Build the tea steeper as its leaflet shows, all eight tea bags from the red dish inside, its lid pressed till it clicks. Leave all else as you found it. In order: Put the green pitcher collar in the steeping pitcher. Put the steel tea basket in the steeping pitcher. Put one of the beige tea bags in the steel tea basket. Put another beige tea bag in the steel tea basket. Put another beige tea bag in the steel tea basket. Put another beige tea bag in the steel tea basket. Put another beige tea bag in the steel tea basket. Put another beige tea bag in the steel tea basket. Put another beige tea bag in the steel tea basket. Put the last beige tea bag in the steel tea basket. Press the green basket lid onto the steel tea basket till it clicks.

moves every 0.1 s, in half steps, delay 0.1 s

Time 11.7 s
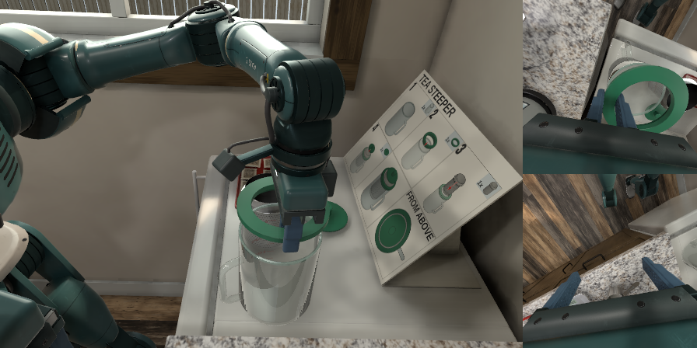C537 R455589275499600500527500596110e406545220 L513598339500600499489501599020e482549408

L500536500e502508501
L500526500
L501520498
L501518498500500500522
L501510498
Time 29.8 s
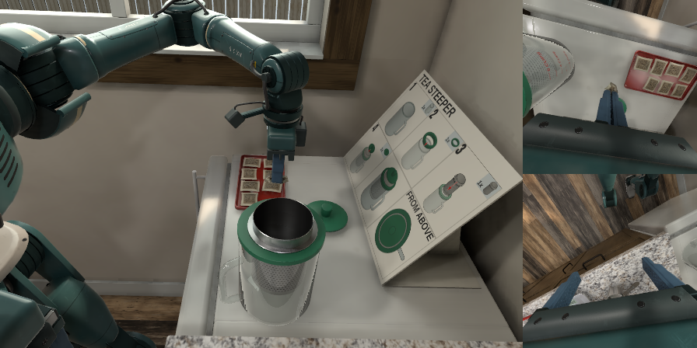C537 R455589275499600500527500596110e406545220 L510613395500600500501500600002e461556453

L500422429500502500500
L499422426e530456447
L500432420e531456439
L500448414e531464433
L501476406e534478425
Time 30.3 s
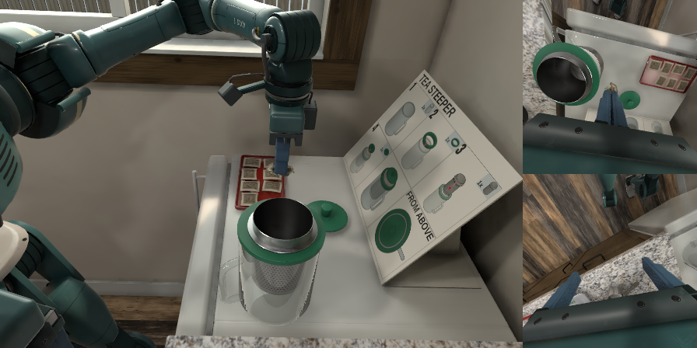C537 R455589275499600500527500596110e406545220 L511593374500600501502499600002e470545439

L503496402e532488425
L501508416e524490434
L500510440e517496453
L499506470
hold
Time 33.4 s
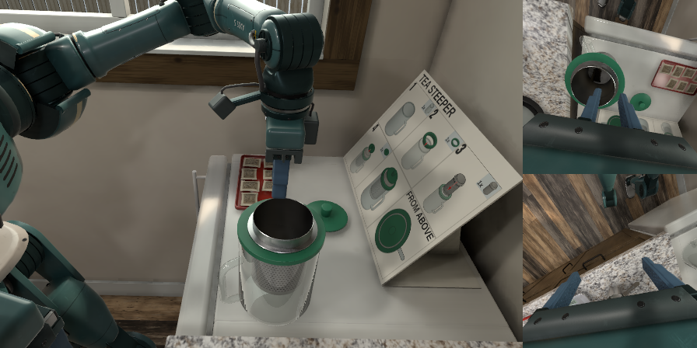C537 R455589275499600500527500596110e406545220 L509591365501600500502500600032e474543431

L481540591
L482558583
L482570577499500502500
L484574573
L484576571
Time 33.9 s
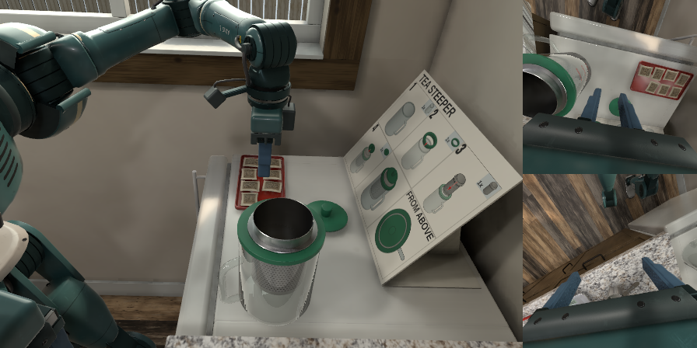C537 R455589275499600500527500596110e406545220 L503603389500600500502500600032e462551451

L484576571
L484576571
L484574571
L484572571
L484572567
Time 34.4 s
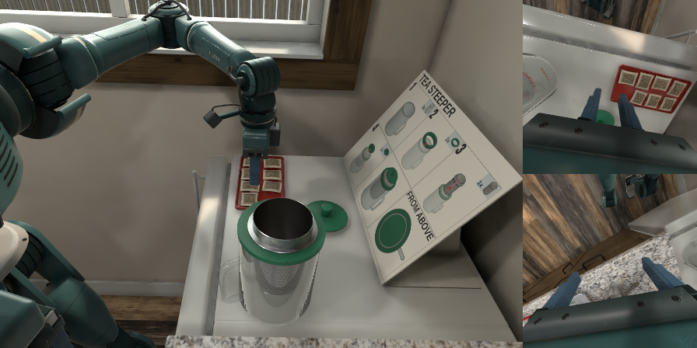C537 R455589275499600500527500596110e406545220 L499623408500600499502501600032e449562464

L490562546
L496548522
L499528508
hold
hold
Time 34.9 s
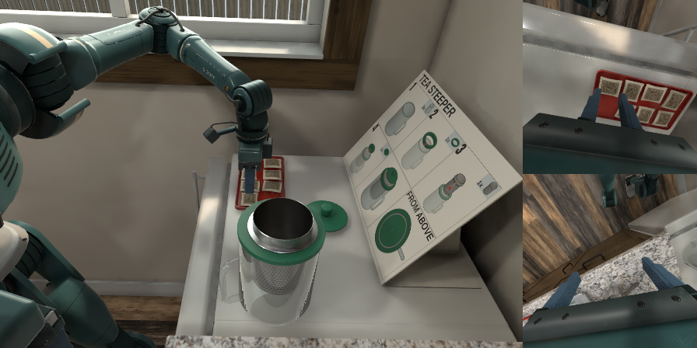C537 R455589275499600500528500596110e406545220 L496637418499600500503500600032e443566468

hold
L501520498
L499538497
L499542497
L501534498
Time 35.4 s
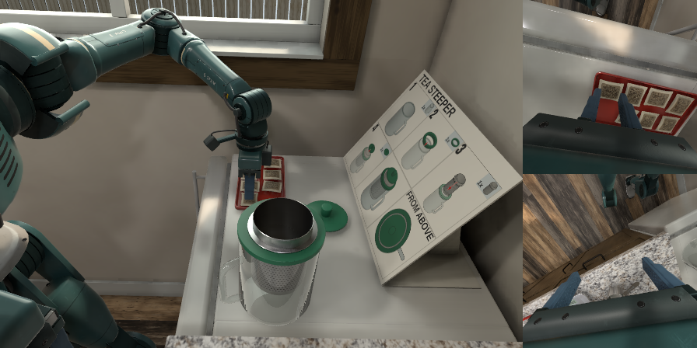C537 R455589275499600500527500596110e406545220 L496643418499600500502500600032e443566467

L501524498e508498497
L501514498500500500468e505496498
L500508500e502498501
Le499500502
hold
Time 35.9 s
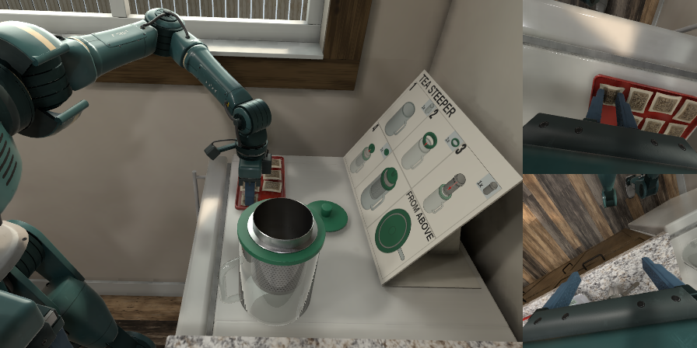C537 R455589275499600500527500596110e406545220 L496647418500600500503500600022e445566466

hold
hold
hold
L497506501500500500500
L498500499
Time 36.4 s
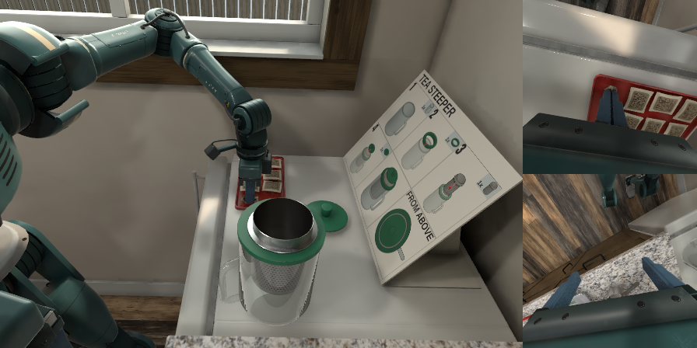C537 R455589275499600500527500596110e406545220 L497647418500600500503500600001e445566466

L499476497
L502446490
L506422470
L509414450
L515414435e541470473
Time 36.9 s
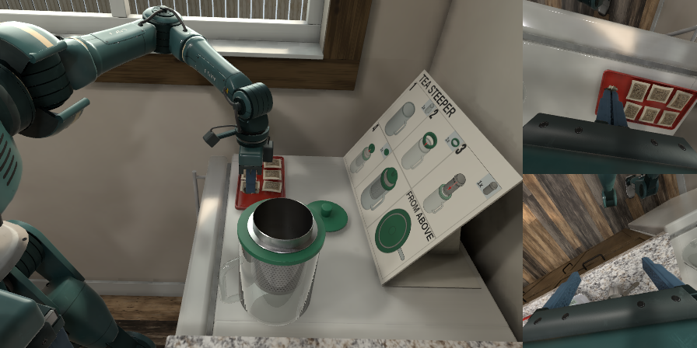C537 R455589275499600500527500596110e406545220 L497637415500600500502500600002e445565466

L516416429
L516418427
L516422429
L516420429
L516420429
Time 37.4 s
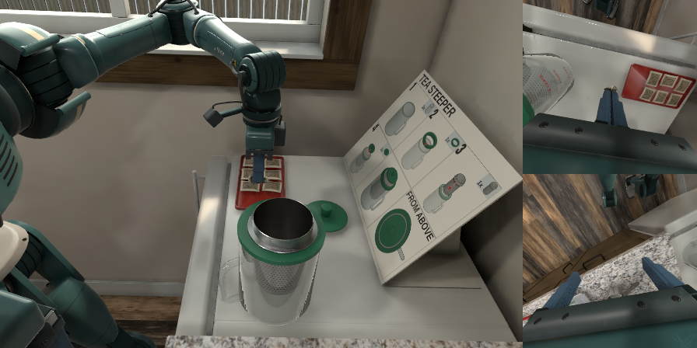C537 R455589275499600500527500596110e406545220 L502613395500600500502500600002e457557457

L516420429e542454444
L516422427e540452438
L519432421e537454433
L520448413500502500500
L521474403
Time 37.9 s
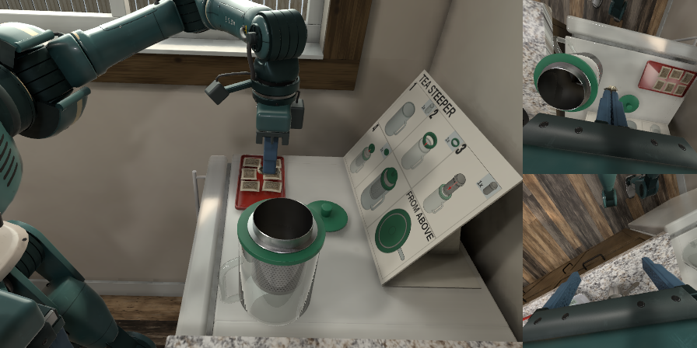C537 R455589275499600500527500596110e406545220 L507593374500600500502500600002e468545441

L521500403
L519510419
L514508443
L507504471
hold
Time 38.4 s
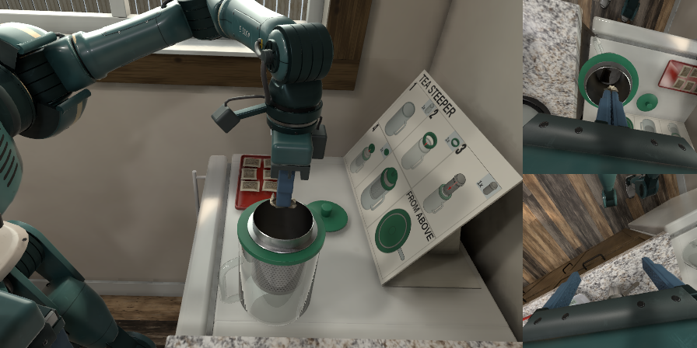C537 R455589275499600500527500596110e406545220 L511592355500600501503499600002e477542421

hold
L499502502
hold
hold
L500524500
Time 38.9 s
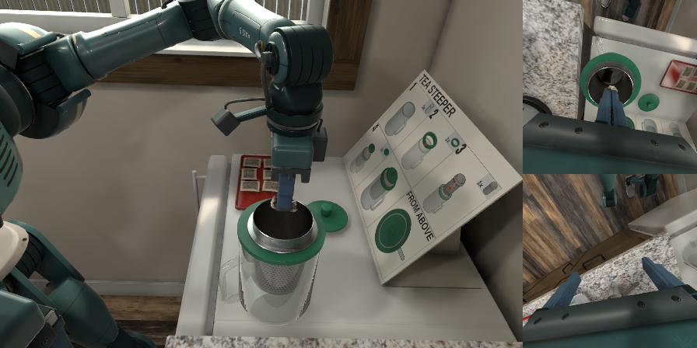C537 R455589275499600500527500596110e406545220 L511592353500600500503500600002e478542420

L502548501
L501566503
L501570503e504522506
L500560500
L500544500500500500524
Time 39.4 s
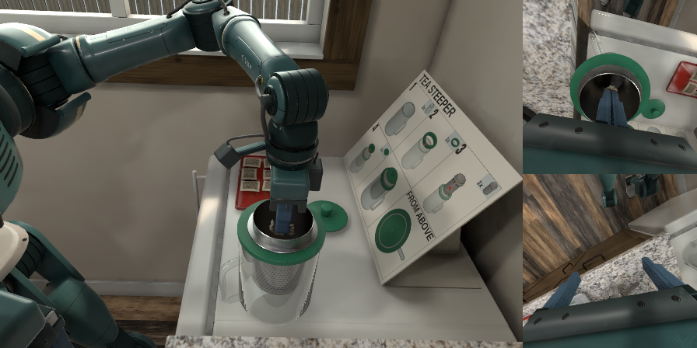C537 R455589275499600500527500596110e406545220 L511607354500600500503500600002e479547421

L500524500
hold
L500500500
hold
hold
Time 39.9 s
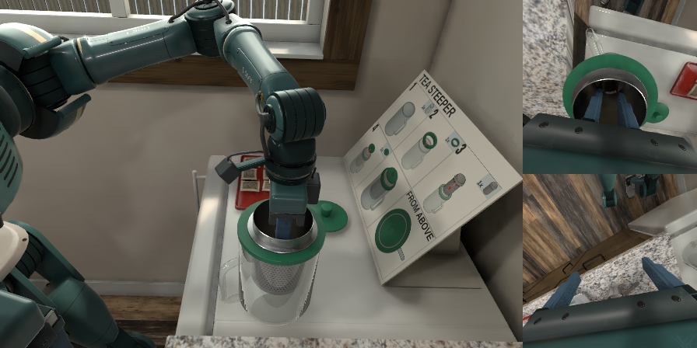C537 R455589275499600500527500596110e406545220 L511611354500600500503500600026e479549421

L500494500
L500468500
L499436502500500500506
L499416514
L499414536
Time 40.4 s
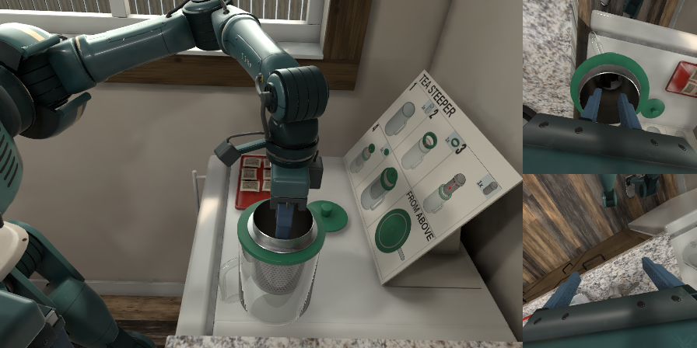C537 R455589275499600500527500596110e406545220 L511602354500600500503500600032e479547421

L498442570500502500500
L498478596500504500500
L499508610500504500500e460514585
L498528607500504500500e457520582
L497548598
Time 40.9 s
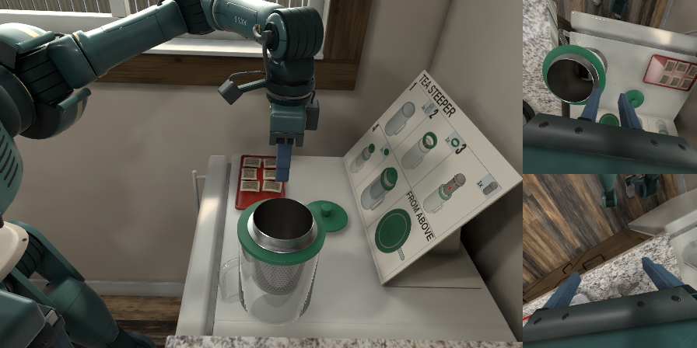C537 R455589275499600500527500596110e406545220 L511594376500600500505500600032e471545437

L500564592500502500500
L499570588500504500500
L499570588
L499570590502504501500
L499570588
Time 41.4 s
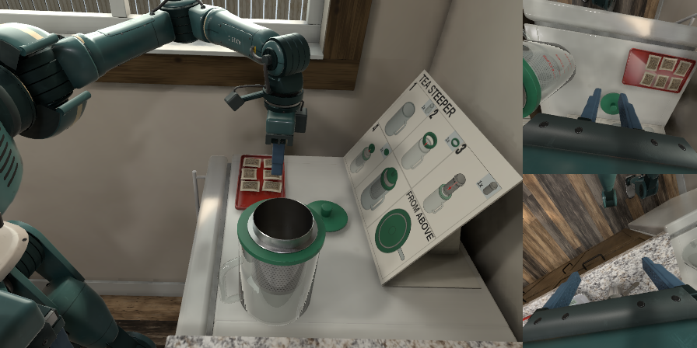C537 R455589275499600500527500596110e406545220 L510610401500600499508501600032e460555454

L499572588500502500500
L499570588500502500500
L499570588500504500500
L500566582
L500560558501502498500
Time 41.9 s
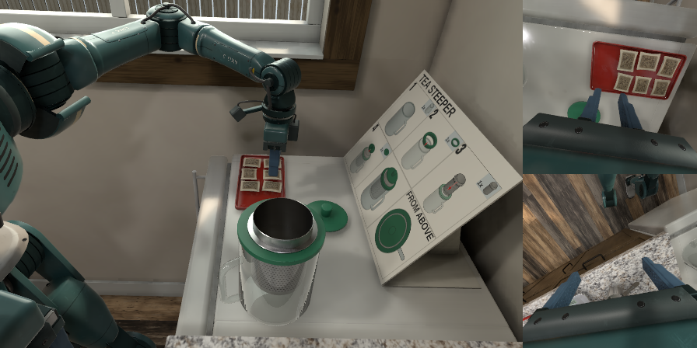C537 R455589275499600500527500596110e406545220 L510630425499600500512501599032e449563464

L501550530
L499528513
L500508504
L500500500
hold
L501504498
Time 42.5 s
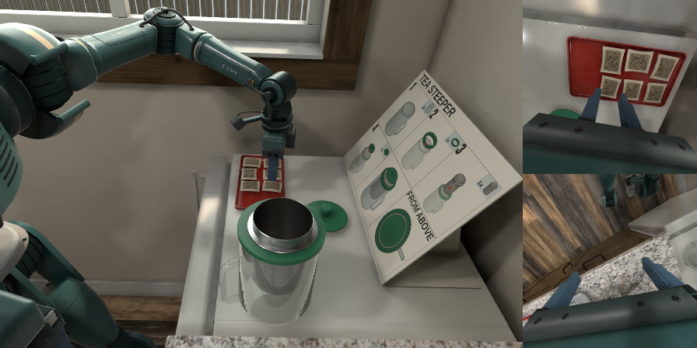C537 R455589275499600500527500596110e406545220 L510638431500600500512500599032e446566466

L499518497e504496495
L499534497e509498493
L501538496
L501534496
L501522498
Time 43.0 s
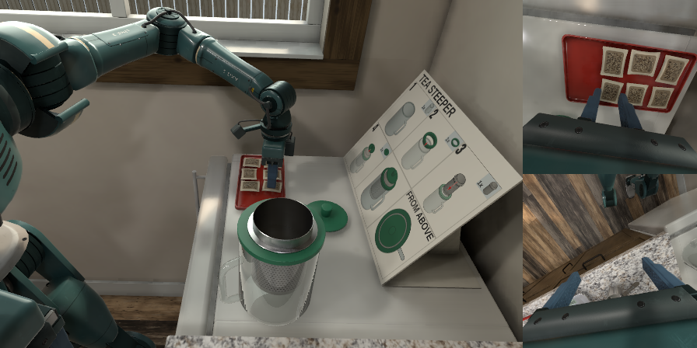C537 R455589275499600500527500596110e406545220 L510644430500600500512500599032e447566465

L500514500500500500468
L500506500
L500504500
hold
hold
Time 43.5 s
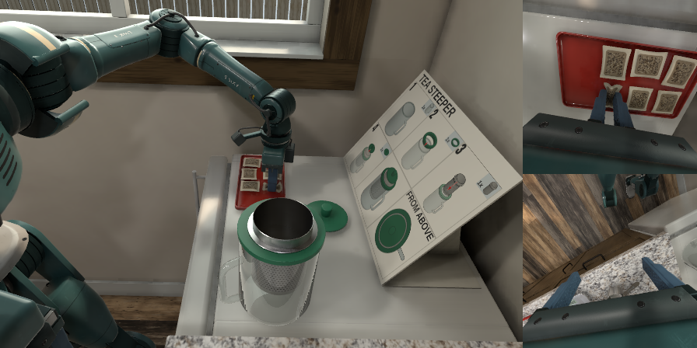C537 R455589275499600500527500596110e406545220 L510647430500600500512500599009e448566464

hold
hold
hold
L498498499
L499476497
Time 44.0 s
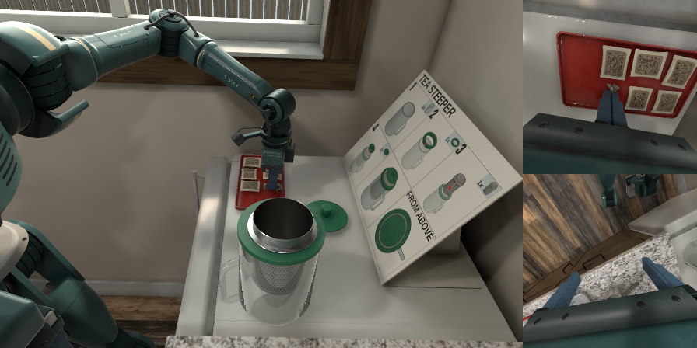C537 R455589275499600500527500596110e406545220 L510647430500600500512500599001e448566464

L500448489
L501428466
L499422444
L500426429
L501430423e534472475
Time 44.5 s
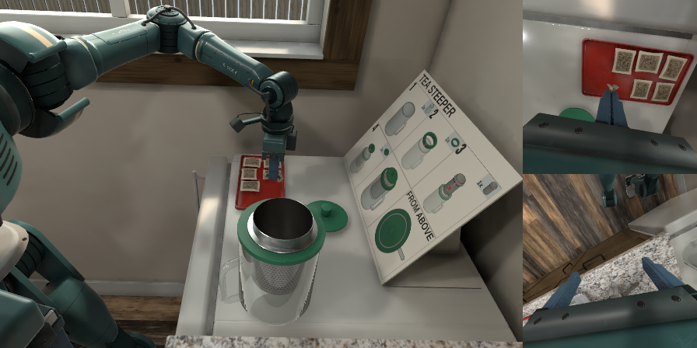C537 R455589275499600500527500596110e406545220 L510636425500600500512500599001e448564464

L501434421
L501432421
L501432421
L500434420
L500432418
